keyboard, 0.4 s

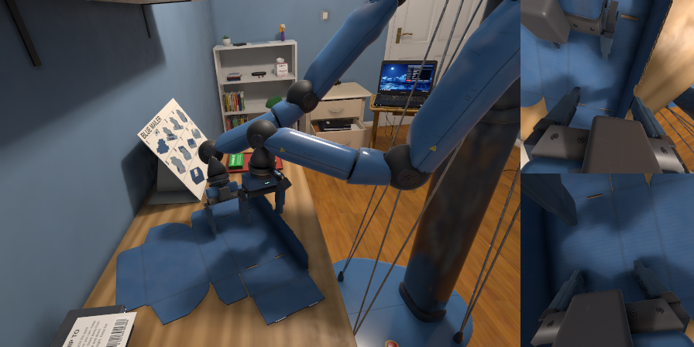R -125 545 650, 20 86 -47, -92 0 -40, 93. L -27 475 611, -6 100 -2, 91 7 42, 94. Base. Camera 565, -3 50 87, 100 7 0

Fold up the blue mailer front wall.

L> a30 f18 s21
